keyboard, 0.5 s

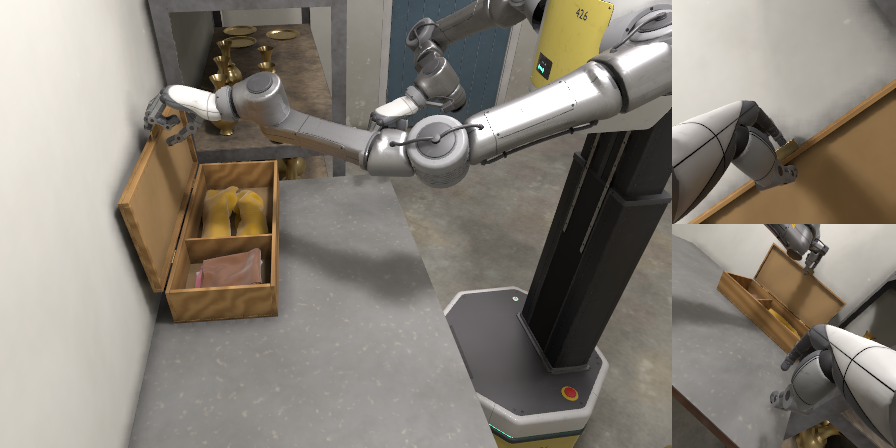R 112 614 1097, -23 97 -8, -92 -24 -32, 22, tips 14 24 134, 16 77 136, 7 47 80, -11 43 72. L -351 438 868, -68 74 1, 74 68 -1, 19, tips 15 -26 134, 16 -76 135, 7 -47 80, -11 -43 71. Base. Camera 742, 0 61 79, 100 0 0

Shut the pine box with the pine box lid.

L> d13 r1 w2 l2 x1 index 0 1 0
